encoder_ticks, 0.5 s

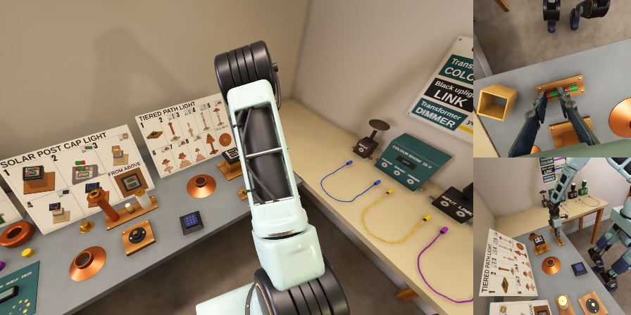R joints 1 47 -23 106 33 34 123, 488 -150 46, 1 1 -100, -22 98 1, 27. Torso joints 385. Base. Camera -2 109 744, 67 -23 -70, -32 -95 0
2056,2583,1788,3251,2418,2430,3445,27,385,0,0,2048

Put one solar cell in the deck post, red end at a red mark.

2087,2488,1833,3256,2273,2483,3159,24,385,0,0,2048
